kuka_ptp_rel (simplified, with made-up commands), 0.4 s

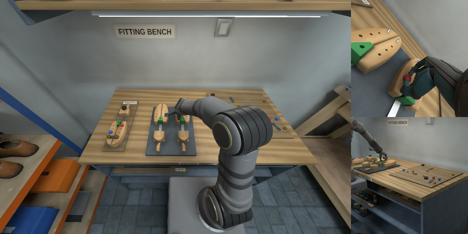R joints -13 16 8 114 -45 20 58, 508 139 57, 0 0 -100, 100 0 0, 8, tips 16 24 91, 15 52 92, 5 38 54. Torso joints 474. Base. Head 0 49. Camera 17 159 623, 65 0 -76, 0 -100 0

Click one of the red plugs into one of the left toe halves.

PTP_REL {A1 -0.65, A2 0.84, A3 -0.82, A4 -0.02, A5 -1.26, A6 -0.72, A7 1.32}
GRIP(0.0)
